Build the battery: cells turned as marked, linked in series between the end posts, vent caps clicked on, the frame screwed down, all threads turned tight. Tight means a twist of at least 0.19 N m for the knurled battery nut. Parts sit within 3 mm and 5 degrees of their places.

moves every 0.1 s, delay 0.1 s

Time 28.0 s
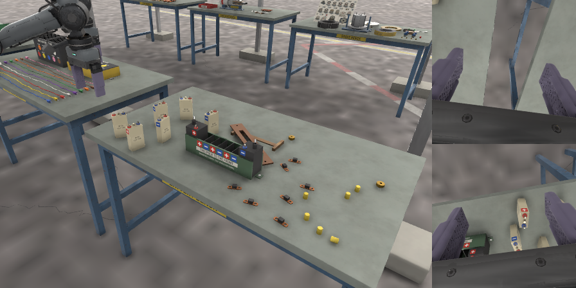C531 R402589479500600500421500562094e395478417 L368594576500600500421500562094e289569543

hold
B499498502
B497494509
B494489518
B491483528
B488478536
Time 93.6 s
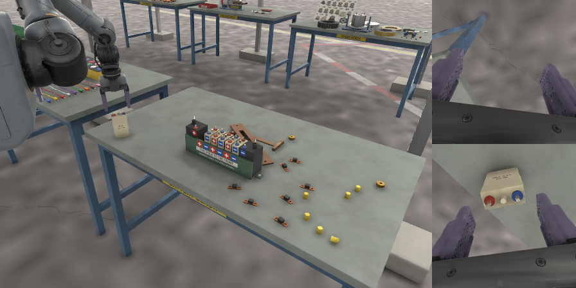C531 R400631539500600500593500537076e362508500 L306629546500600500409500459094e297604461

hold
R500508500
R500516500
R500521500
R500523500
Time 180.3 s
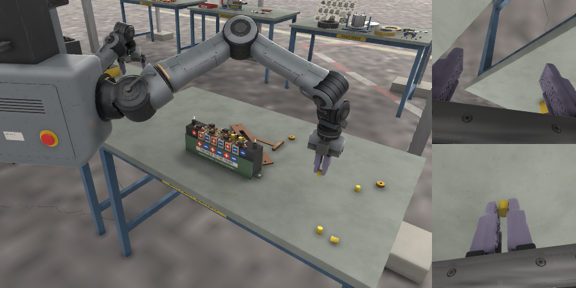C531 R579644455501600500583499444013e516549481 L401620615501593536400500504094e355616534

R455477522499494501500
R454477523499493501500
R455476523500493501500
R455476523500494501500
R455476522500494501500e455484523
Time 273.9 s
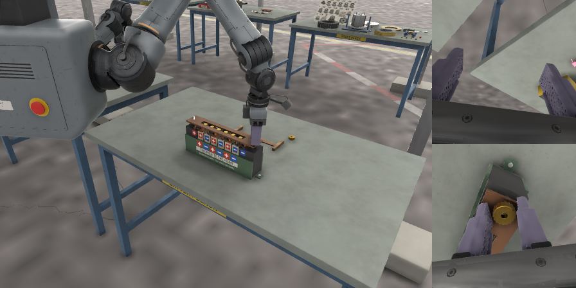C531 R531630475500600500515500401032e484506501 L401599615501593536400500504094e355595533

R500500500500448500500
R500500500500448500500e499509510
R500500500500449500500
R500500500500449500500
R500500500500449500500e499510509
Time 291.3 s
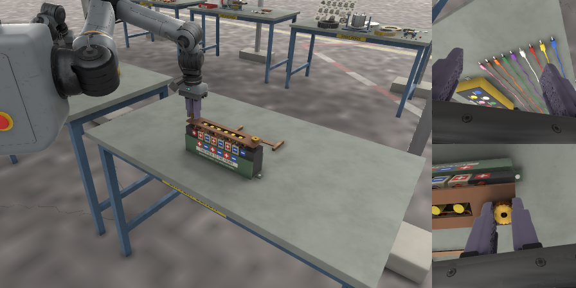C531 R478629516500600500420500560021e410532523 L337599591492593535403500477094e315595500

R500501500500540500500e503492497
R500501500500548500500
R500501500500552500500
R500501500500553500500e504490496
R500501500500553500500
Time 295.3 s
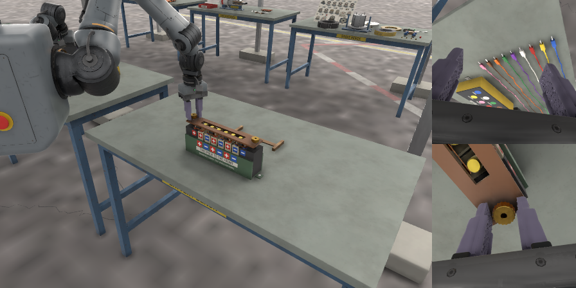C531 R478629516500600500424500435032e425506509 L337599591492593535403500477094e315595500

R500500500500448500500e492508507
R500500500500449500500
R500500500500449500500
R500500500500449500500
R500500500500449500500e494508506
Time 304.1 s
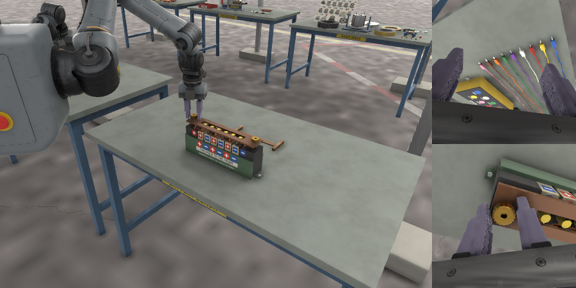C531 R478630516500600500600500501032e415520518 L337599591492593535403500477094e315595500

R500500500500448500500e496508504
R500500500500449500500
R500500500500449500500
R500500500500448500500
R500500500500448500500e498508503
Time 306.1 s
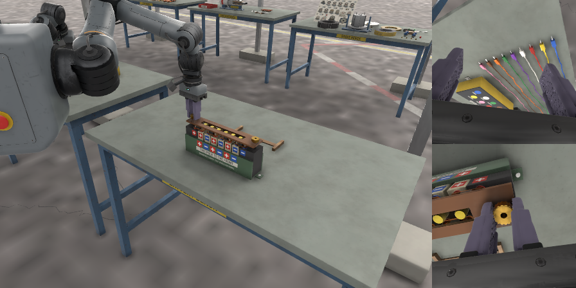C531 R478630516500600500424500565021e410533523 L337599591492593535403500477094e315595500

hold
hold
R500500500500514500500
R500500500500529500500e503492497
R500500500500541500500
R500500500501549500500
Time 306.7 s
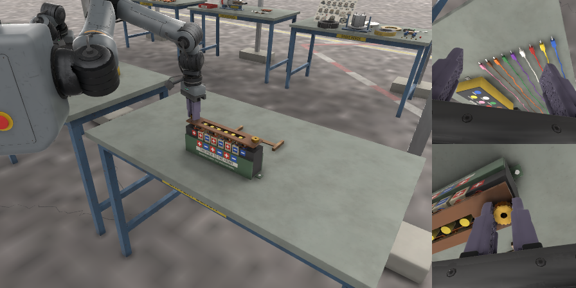C531 R478630516500600500454500589021e411530523 L337599591492593535403500477094e315595500

R500500500501553500500e503489496
R500500500500554500500
R500500500500555500500
R500500500500555500500e504488495
R500500500500554500500
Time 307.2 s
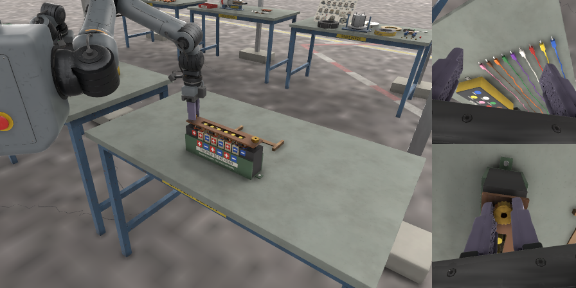C531 R478630516500600500551500586021e413524520 L337599591492593535403500477094e315595500

R500500500500554500500
R500500501500555500500e505489495
R500500501500555500500
R500500501500554500500
R500500501500554500500e506489494
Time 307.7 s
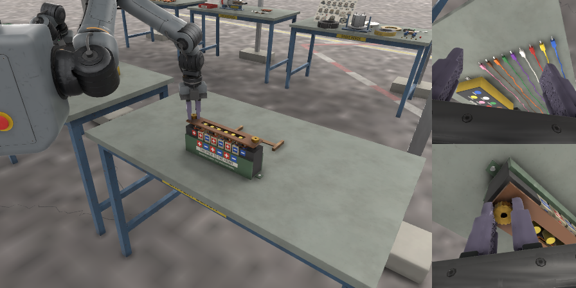C531 R478630516500600500600500500021e415519518 L337599591492593535403500477094e315595500

R500499501500554500500
R501499501500554500500
R501499501500555500500
R501499501500555500500e508488493
R501499501500555500500
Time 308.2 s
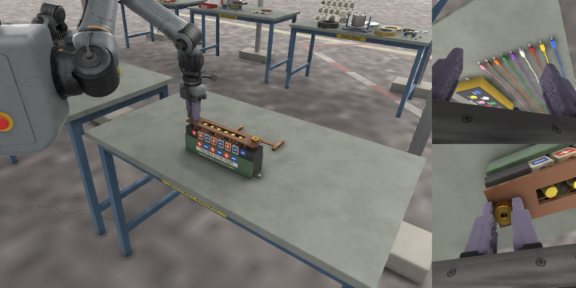C531 R478630516500600500552500414021e419513514 L337599591492593535403500477094e315595500

R501499501500554500500
R501499500500554500500
R501499500500555500500e509488491
R501499500500555500500
R501499500500554500500
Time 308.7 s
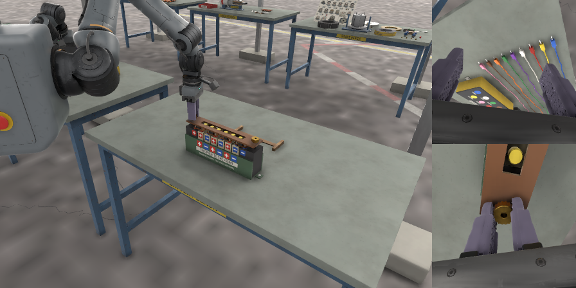C531 R478630516500600500462500407021e422509511 L337599591492593535403500477094e315595500

R501499500500554500500
R501499500500553500500e509490491
R501499500500548500500
R501499500500540500511
R501499500500524500500
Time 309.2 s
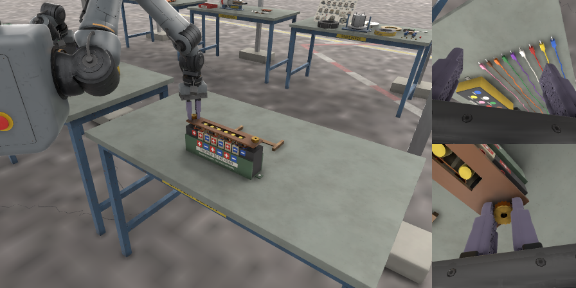C531 R478630516500600500403500477021e427504507 L337599591492593535403500477094e315595500

hold
hold
hold
R499500500500500500500
R499500500500499500500
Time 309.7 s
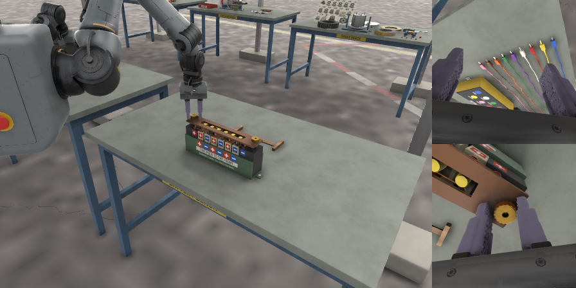C531 R478630516500600500400500491032e427503506 L337599591492593535403500477094e315595500

R499501500500493500500
R500501500500484500500
R500500500500469500500e496504504
R500500500500455500500
R500500500500450500500
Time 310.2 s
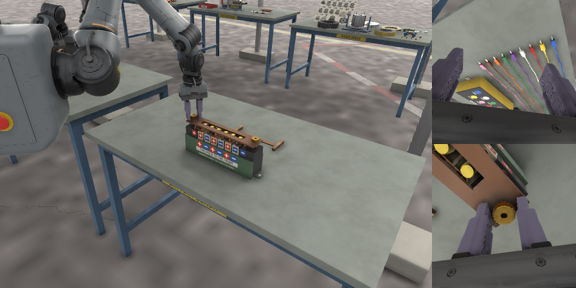C531 R478630516500600500414500449032e425505508 L337599591492593535403500477094e315595500

R500500500500449500500
R500500500500449500500e493507507
R500500500500448500500
R500500500500448500500
R500500500500449500500
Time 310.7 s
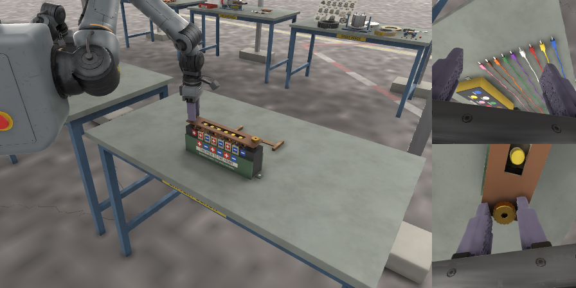C531 R478630516500600500495500400032e421510513 L337599591492593535403500477094e315595500

R500500500500449500500e494508505
R501500500500449500500
R500500500500449500500
R500500500500448500500
R500500500500448500500e495508505
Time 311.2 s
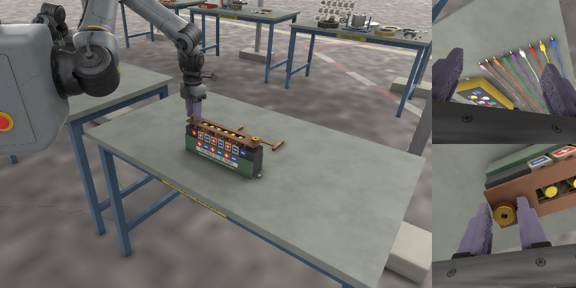C531 R478630516500600500579500439032e417516516 L337599591492593535403500477094e315595500

R500500500500449500500
R500500500500449500500
R500501500500449500500
R500500500500449500500e497508504
R500500500500448500500
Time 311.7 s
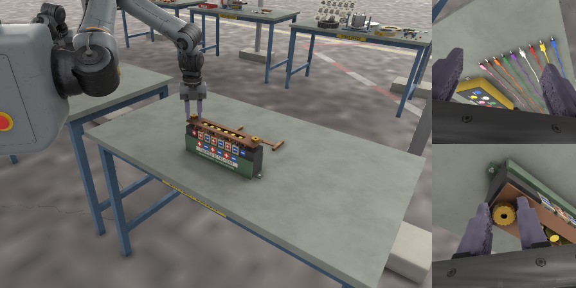C531 R478630516500600500595500531032e414521519 L337599591492593535403500477094e315595500

R500500500500448500500
R500500500500449500500
R500500500500449501500e499507503
R500500500500449500500
R501500500500449500500
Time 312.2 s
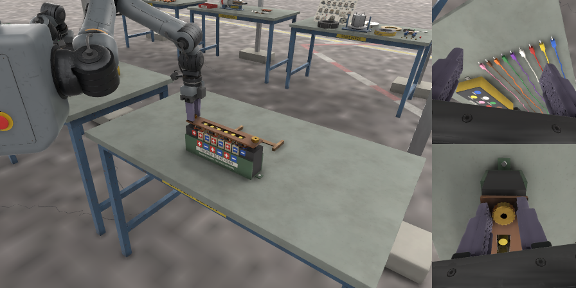C531 R478630516500600500527500596032e412526521 L337599591492593535403500477094e315595500

R500500500500448500500e498509504
R500500500500448500500
R500500500500450500500
R500501500499454500500e499507502
R500500500500461500500
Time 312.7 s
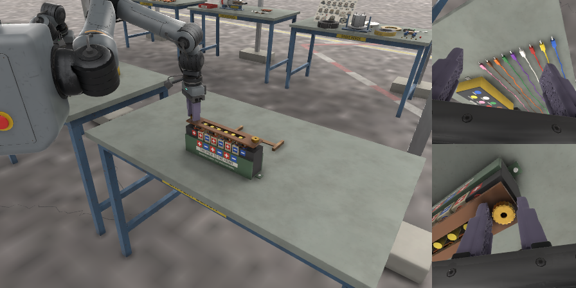C531 R478630516500600500438500579032e410531523 L337599591492593535403500477094e315595500

R500500500500477500500
R500500499500492500500
hold
R500500500500500500468
hold
hold
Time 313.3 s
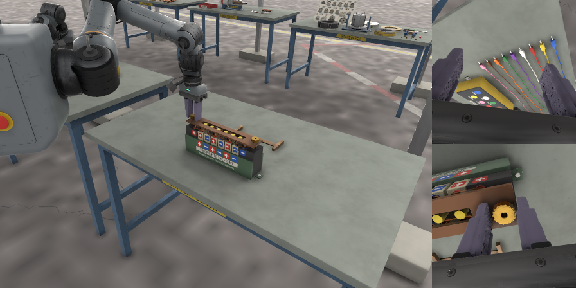C531 R478630516500600500423500564032e410532523 L337599591492593535403500477094e315595500

hold
hold
hold
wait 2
R500500500500514500500
R500500500500528500500
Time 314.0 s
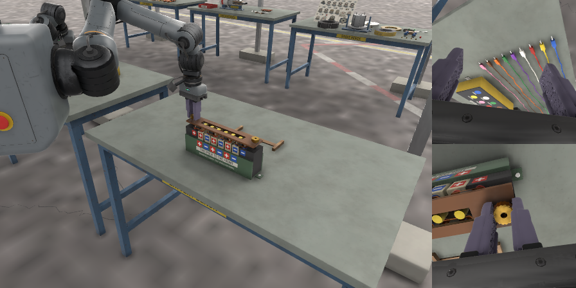C531 R478630516500600500423500564021e410532523 L337599591492593535403500477094e315595500

R500500500500541500500
R500500500500550500500e504489496
R500500500500553500500
R500500500500554500500
R500500500500554500500
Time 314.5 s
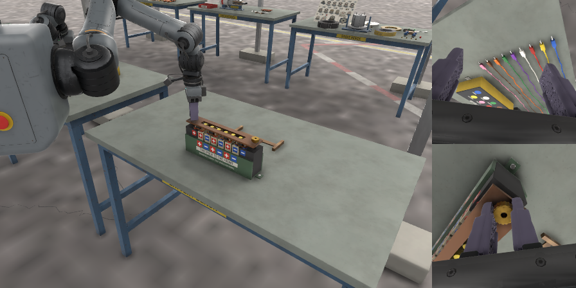C531 R478630516500600500501500600021e412527522 L337599591492593535403500477094e315595500

R500500500500554500500e504488495
R500500500500555500500
R500500501500555500500
R500500501500554500500e505489495
R500500501500554500500
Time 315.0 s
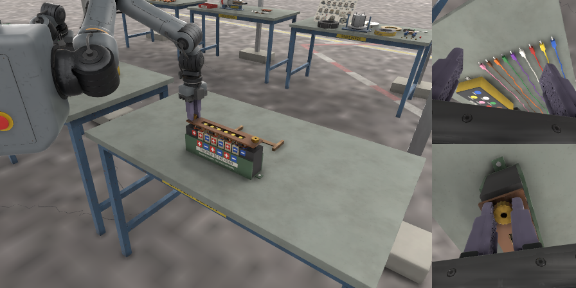C531 R478630516500600500586500551021e414521519 L337599591492593535403500477094e315595500

R500500501500555500500
R500500501500554500500
R500500501500554500500e507488494
R501500501500554500500
R501500501500555500500
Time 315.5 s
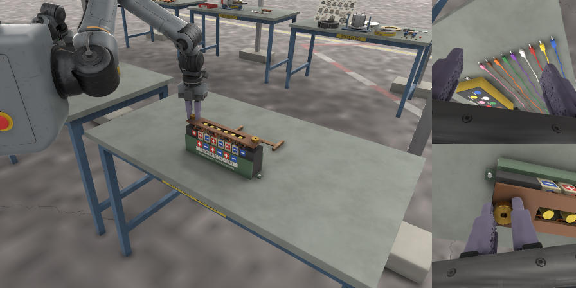C531 R478630516500600500588500452021e417516516 L337599591492593535403500477094e315595500

R501500501500555500500
R501499501500554500500e508488492
R501499501500554500500
R501499501500555500500
R501499500500554500500
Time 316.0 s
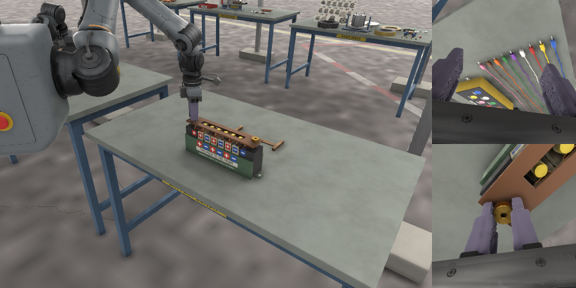C531 R478630516500600500504500400021e421510513 L337599591492593535403500477094e315595500

R501499500500554500500e509489491
R501499500500555500500
R501499500500555500500
R501499500500553500500
R501499500500548500500e509491492
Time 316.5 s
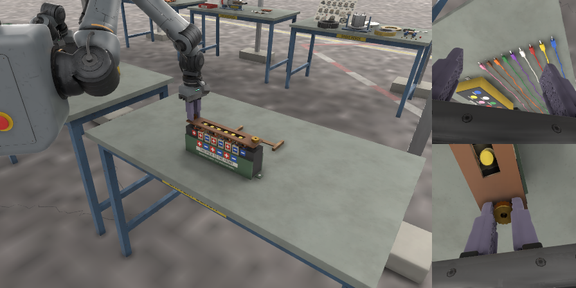C531 R478630516500600500417500445021e425506508 L337599591492593535403500477094e315595500

R501499500500540500511
R501499500500523500500
R501499500500508500500
hold
hold
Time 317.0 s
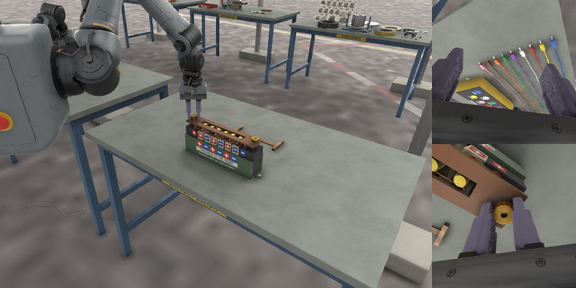C531 R478630516500600500401500490031e428504507 L337599591492593535403500477094e315595500

R499500500
R499500500500498500500
R499501500500493500500
R500501500500484500500
R500501500500469500500
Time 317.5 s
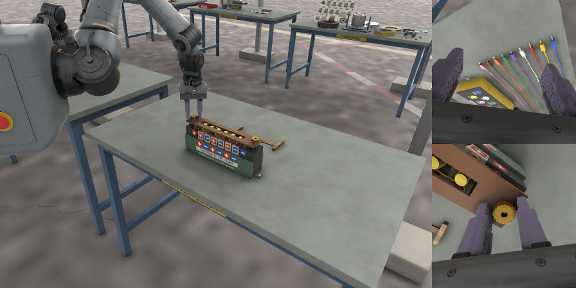C531 R478630516500600500401500485032e427504507 L337599591492593535403500477094e315595500

R500500500500456500500e493506506
R500500500500450500500
R500500500500449500500
R500500500500449500500
R500500500500448500500e493507506
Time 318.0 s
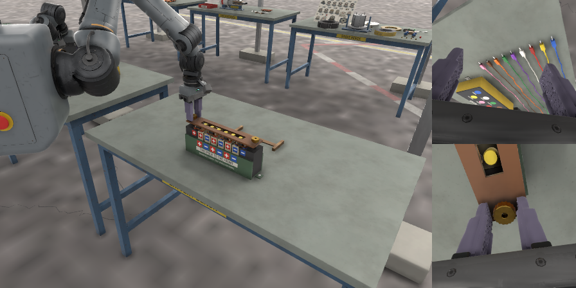C531 R478630516500600500449500414032e422509511 L337599591492593535403500477094e315595500

R500500500500448500500
R500500500500449500500
R500500500500449500500
R500500500500449500500e494508505
R500500500500449500500
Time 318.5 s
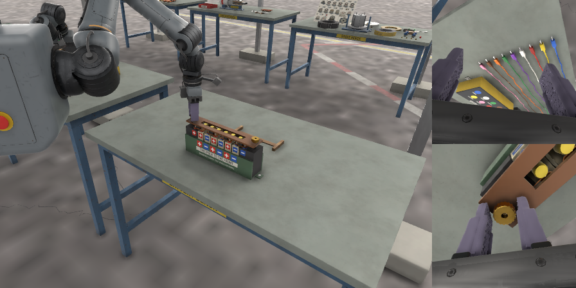C531 R478630516500600500543500410032e418514515 L337599591492593535403500477094e315595500

R500500500500449500500
R501500500500449500500
R500500500500448500500e496508505
R500500500500448500500
R500501500500449500500
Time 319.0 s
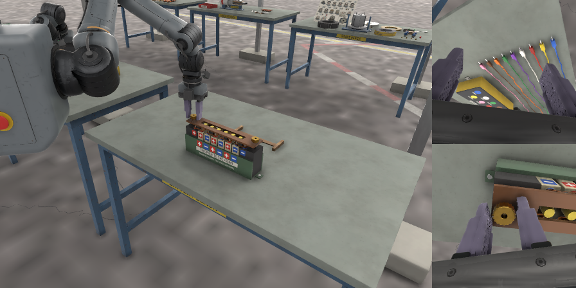C531 R478630517500600500599500485032e415519518 L337599591492593535403500477094e315595500

R500501500500449500500
R500500500500449501500e497508504
R500500500500449501500
R501500499500449500500
R500500500500449500500e496508504
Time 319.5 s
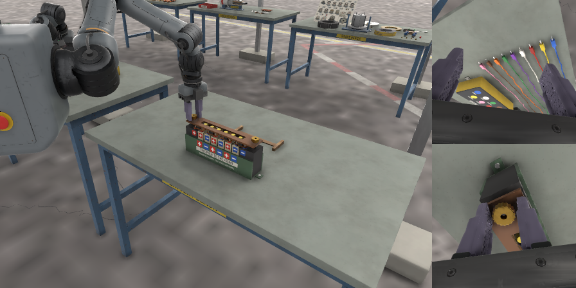C531 R478630516500600500568500573032e413525521 L337599591492593535403500477094e315595500

R500500500500449500500
R500500500500453500500
R500500500500461500500
R500500500500477500500
hold
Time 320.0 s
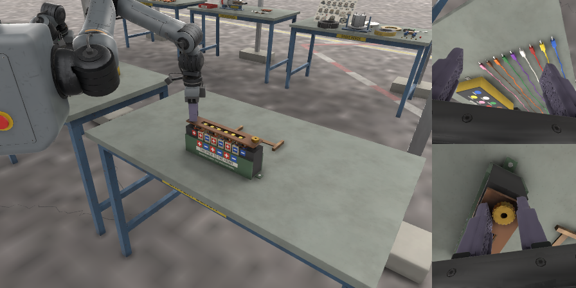C531 R478630516500600500492500600032e411529522 L337599591492593535403500477094e315595500

R500500500
R500500500500500500468
hold
hold
hold
hold
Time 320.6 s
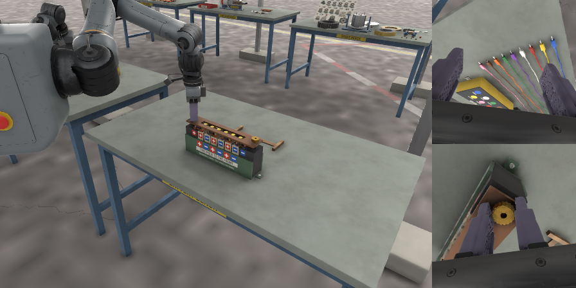C531 R478630516500600500490500599022e411529522 L337599591492593535403500477094e315595500

hold
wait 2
R500500500500513500500e501495498
R500500500500528500500
R500500500500540500500
R500500500500547500500e504490496
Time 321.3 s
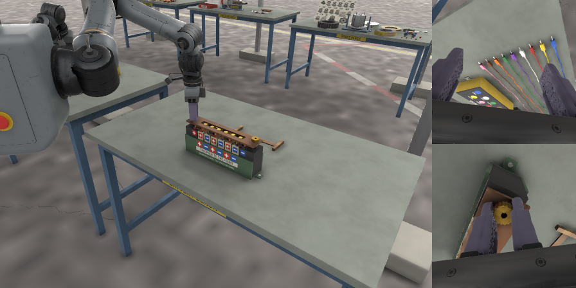C531 R478630516500600500518500598021e412527521 L337599591492593535403500477094e315595500

R500500500500550500500
R500500500500551500500
R500500501500551500500e505489495
R500500501500551500500
R500500501500551500500
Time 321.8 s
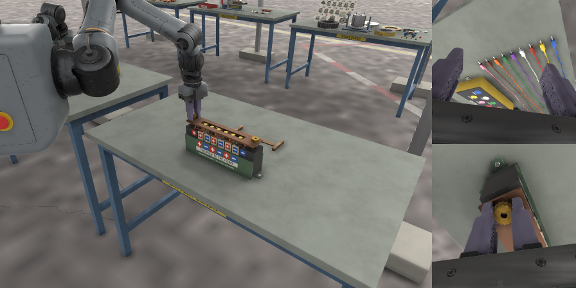C531 R478630516500600500590500543021e414521519 L337599591492593535403500477094e315595500

R500500501500551500500
R500500501500551500500e506489494
R500500501500551500500
R501499501500551500500
R501499501500550500500
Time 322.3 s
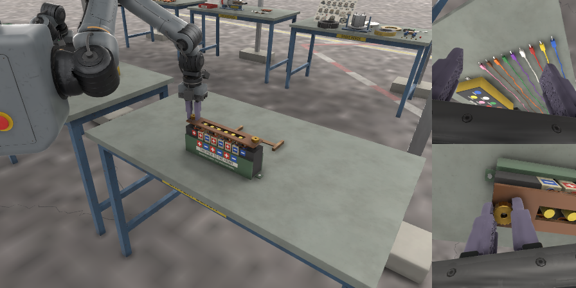C531 R478630516500600500587500450021e417516516 L337599591492593535403500477094e315595500

R501499501500550500500e507489494
R501499501500551500500
R501499501500551500500
R501499500500551500500e507489493
R501499500500551499500
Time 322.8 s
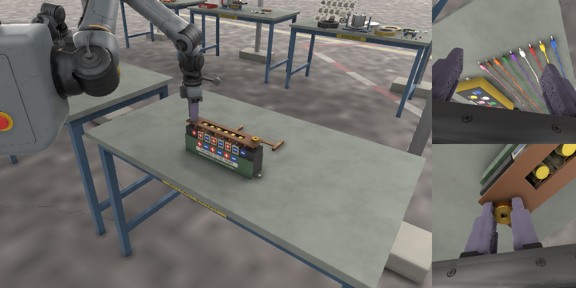C531 R478630516500600500509500400021e421511513 L337599591492593535403500477094e315595500

R501499500500550499500
R500500500500492500500
hold
hold
hold
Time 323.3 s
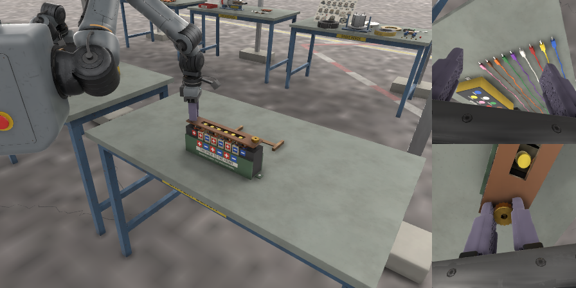C531 R478630516500600500488500401022e421511513 L337599591492593535403500477094e315595500

hold
R499500500500506501500
R499500500500512501500e505495496
R500500500500514500500
R500500500500513500500
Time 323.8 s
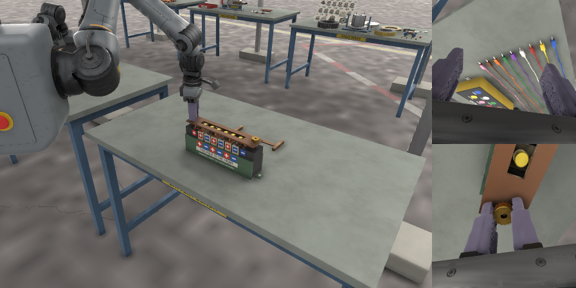C531 R478630516500600500478500402022e422510512 L337599591492593535403500477094e315595500

R500500500500508500500
hold
hold
R500500500500502500514
hold
hold
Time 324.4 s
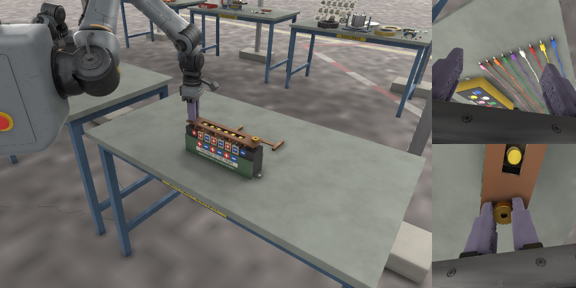C531 R478630516500600500470500405022e422509512 L337599591492593535403500477094e315595500

hold
hold
hold
R500494500
R500484500
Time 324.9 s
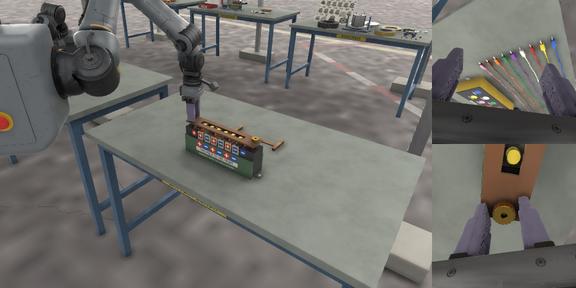C531 R478630516500600500469500405036e422509511 L337599591492593535403500477094e315595500

R497474496
R491468488
R485467480
R481471475
R482478477e476484478
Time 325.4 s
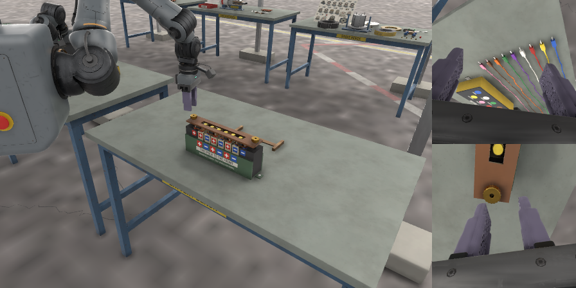C531 R473615510500600500469500405036e410499501 L337599591492593535403500477094e315595500

R487486483e483489483
R493492490e490494490
R497496496
hold
hold
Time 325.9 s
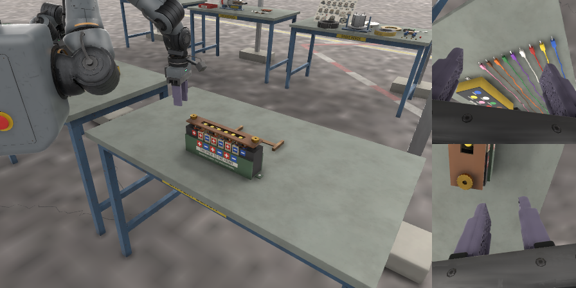C531 R468609503500600500469500405036e405496495 L337599591492593535403500477094e315595500

hold
hold
hold
hold
hold
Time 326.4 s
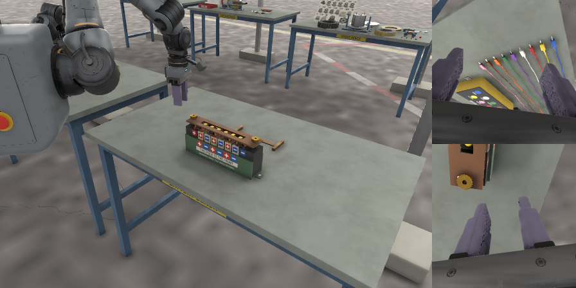C531 R468609504500600500469500405036e405496496 L337599591492593535403500477094e315595500

hold
hold
hold
hold
hold
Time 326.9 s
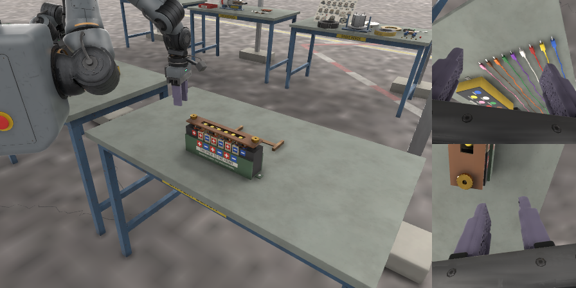C531 R468609504500600500469500405036e405496496 L337599591492593535403500477094e315595500

done
